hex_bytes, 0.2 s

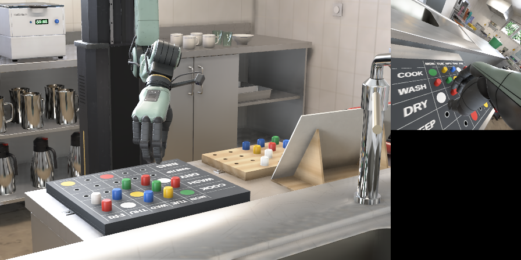R -89 443 1536, 1 100 -4, -27 -3 -96, 30, tips 19 32 149, 31 81 150, 8 81 149, -13 49 79. Camera 511, 0 24 97, 100 -1 0

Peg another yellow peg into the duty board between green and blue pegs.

93A5EE7FA80D7E5804BE18008008008008008008008008008007FF813
